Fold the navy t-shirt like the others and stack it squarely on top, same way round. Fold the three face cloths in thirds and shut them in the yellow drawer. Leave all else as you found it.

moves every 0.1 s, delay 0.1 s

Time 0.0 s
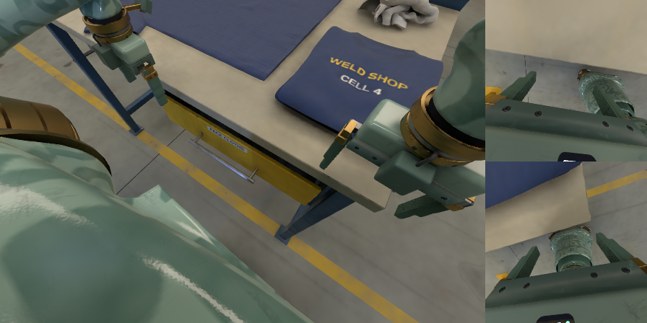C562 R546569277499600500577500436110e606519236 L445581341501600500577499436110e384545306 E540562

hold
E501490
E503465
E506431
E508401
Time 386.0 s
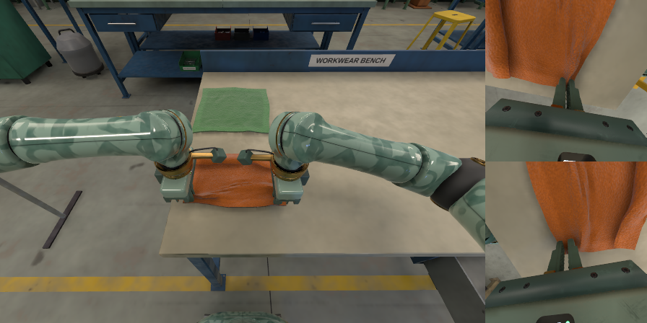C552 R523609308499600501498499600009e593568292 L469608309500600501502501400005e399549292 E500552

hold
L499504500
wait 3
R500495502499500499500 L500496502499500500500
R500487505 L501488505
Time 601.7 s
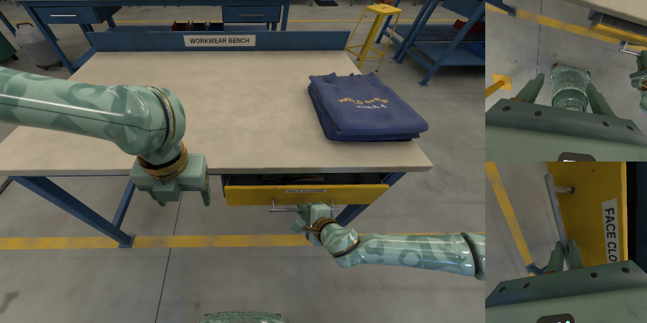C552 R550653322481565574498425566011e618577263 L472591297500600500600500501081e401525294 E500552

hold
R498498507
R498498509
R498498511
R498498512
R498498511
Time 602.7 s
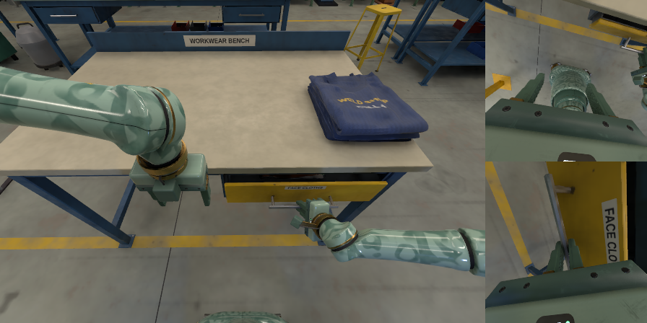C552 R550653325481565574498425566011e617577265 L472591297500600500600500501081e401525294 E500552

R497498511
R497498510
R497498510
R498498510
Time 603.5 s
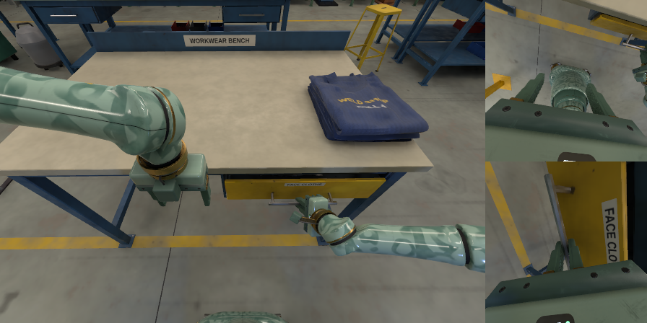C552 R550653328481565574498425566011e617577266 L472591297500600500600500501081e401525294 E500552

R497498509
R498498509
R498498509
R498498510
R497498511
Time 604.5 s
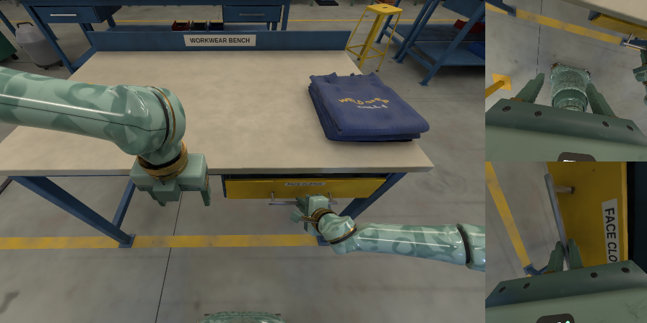C552 R551653328481566573498425566011e617576265 L472591297500600500600500501081e401525294 E500552

hold
hold
R500500500500500500500
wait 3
R500500500500500500509
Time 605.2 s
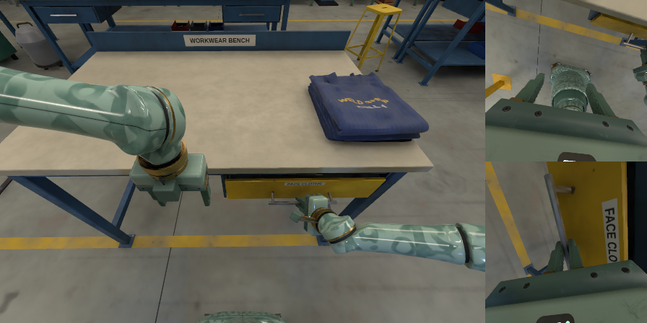C552 R550653328481566573498425567011e617576266 L472591297500600500600500501081e401525294 E500552

hold
R500500500501500500510
R500500500501500500509
R500499499500500500509
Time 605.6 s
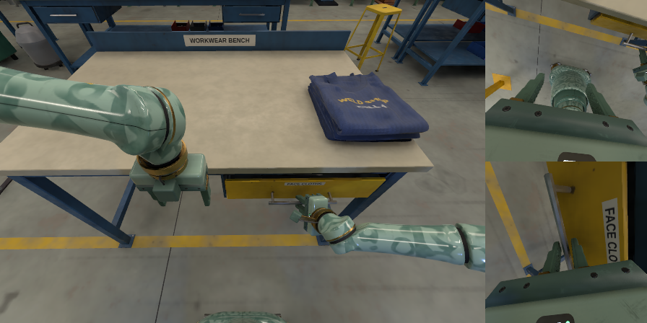C552 R550653328481565573498425566020e617577265 L472591297500600500600500501081e401525294 E500552

hold
hold
hold
R500499499
R501494494
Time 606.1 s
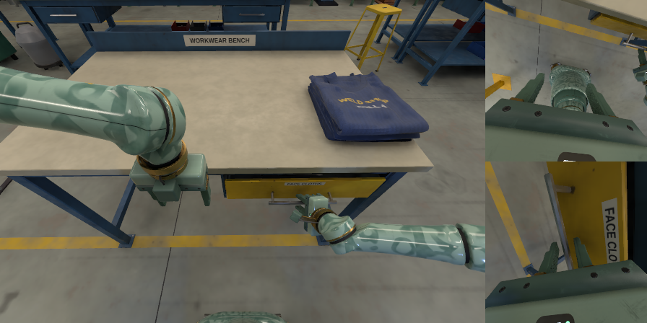C552 R550653328481565573498425566030e617576265 L472591297500600500600500501081e401525294 E500552

R503489488
R504487486500500500503
R504488486500500500504
R504488487
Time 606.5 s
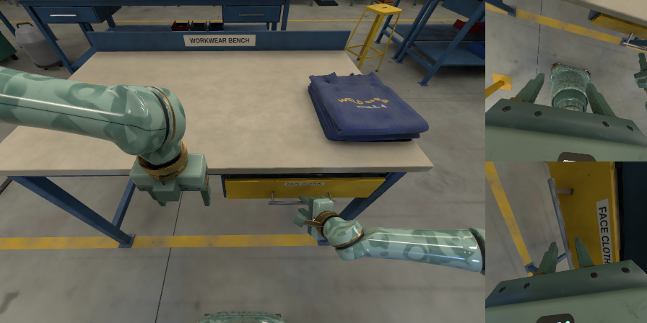C552 R552649323481566573498425566034e620575263 L472591297500600500600500501081e401525294 E500552

R504487486501500500510
R507485485
R509483483501499501510
R511483482501499502500
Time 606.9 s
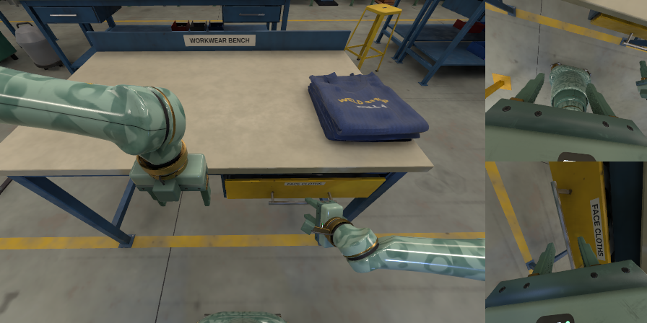C552 R555642316480565574498425566054e626570257 L472591297500600500600500501081e401525294 E500552

R512483481501499502510
R512482482
R511482482501499501511
R511483482501498502500
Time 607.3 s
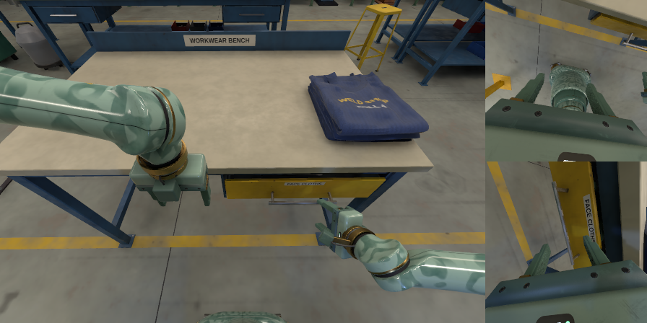C552 R560634308478563574498424565075e632563249 L472591297500600500600500501081e401525294 E500552

R511483482501498502510
R512483482
R511484483501499501500
R506490489
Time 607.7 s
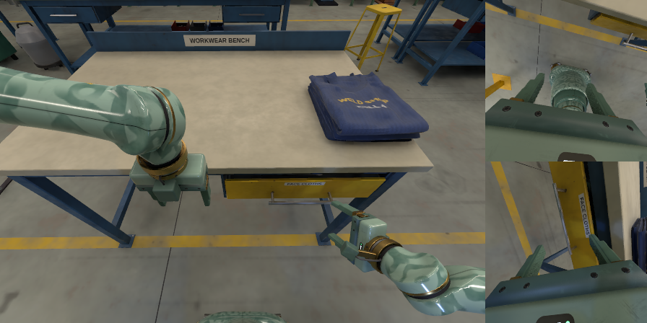C552 R565627300475562574499423564085e637554240 L472591297500600500600500501081e401525294 E500552

R502496496500500501500
R500500500
hold
hold
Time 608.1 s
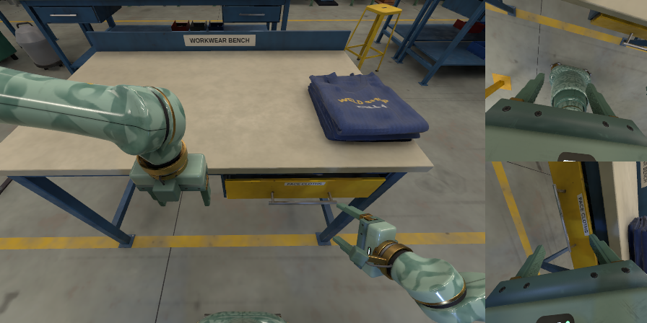C552 R565626299475562574499423564085e637553239 L472591297500600500600500501081e401525294 E500552

hold
hold
hold
hold
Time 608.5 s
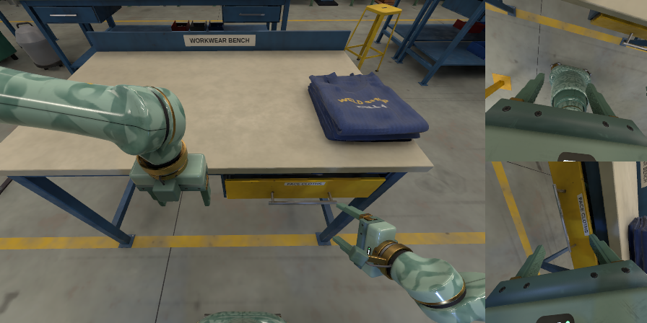C552 R565626299475562574499423564085e637553239 L472591297500600500600500501081e401525294 E500552

hold
hold
hold
hold
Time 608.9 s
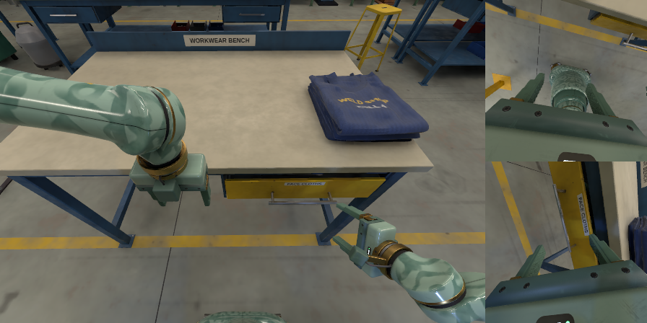C552 R565626299475562574499423564085e637553239 L472591297500600500600500501081e401525294 E500552

done
